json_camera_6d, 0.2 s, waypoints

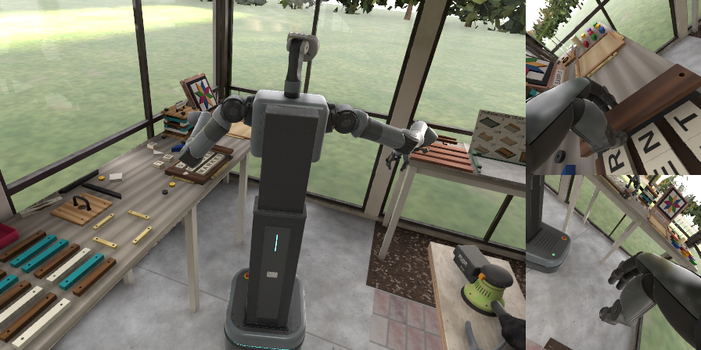R 713 -40 1763, -6 86 50, -94 -22 27, 44, tips 17 17 124, 26 77 125, 6 77 124, -13 40 67. L -307 -173 1900, -5 86 50, -37 45 -81, 42, tips 17 -18 123, 26 -76 124, 6 -76 124, -13 -42 57. Base. Camera 1744, 8 -86 -51
{"right": {"position": [0.713, -0.040, 1.763], "rotation": [-0.340, 0.452, -0.825, -0.939, -0.219, 0.267], "gripper": 0.044, "thumb": [0.017, 0.017, 0.124], "index": [0.026, 0.077, 0.125], "middle": [0.006, 0.077, 0.124], "ring": [-0.013, 0.040, 0.067]}, "left": {"position": [-0.307, -0.173, 1.900], "rotation": [0.928, 0.226, -0.297, -0.370, 0.453, -0.811], "gripper": 0.042, "thumb": [0.017, -0.018, 0.123], "index": [0.026, -0.076, 0.124], "middle": [0.006, -0.076, 0.124], "ring": [-0.013, -0.042, 0.057]}, "base": [0.000, 0.000, 0.000]}

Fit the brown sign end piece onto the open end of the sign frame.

{"right": {"position": [0.713, -0.040, 1.764], "rotation": [-0.340, 0.451, -0.825, -0.939, -0.219, 0.267], "gripper": 0.044, "thumb": [0.017, 0.016, 0.124], "index": [0.026, 0.077, 0.125], "middle": [0.006, 0.076, 0.124], "ring": [-0.013, 0.040, 0.066]}, "left": {"position": [-0.308, -0.170, 1.900], "rotation": [0.928, 0.221, -0.300, -0.370, 0.449, -0.813], "gripper": 0.027, "thumb": [0.020, -0.046, 0.116], "index": [0.025, -0.061, 0.121], "middle": [0.006, -0.061, 0.120], "ring": [-0.013, -0.041, 0.058]}, "base": [0.000, 0.000, 0.000]}
